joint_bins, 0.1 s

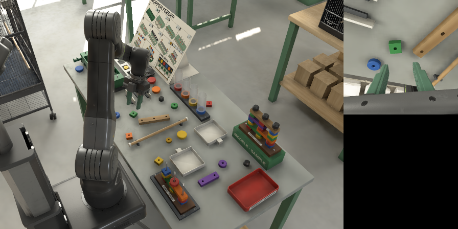R joints -53 44 86 9 67 22, 344 330 79, -29 -15 -94, 44 -90 1, 43. Torso joints 464. Base. Camera -89 -707 1143, 37 60 -71, 86 -51 1

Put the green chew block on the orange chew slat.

128 131 126 128 128 127 99 128 128 128 128
